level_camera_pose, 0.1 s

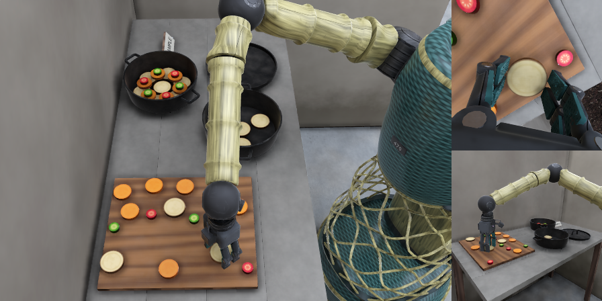R -10 1112 579, 0 100 0, 60 0 -80, 61. Base. Camera 1993, 0 78 63, 100 0 0
R497778395500600500560500420061 B500500500

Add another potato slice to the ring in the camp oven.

R497777399500600500560500420061
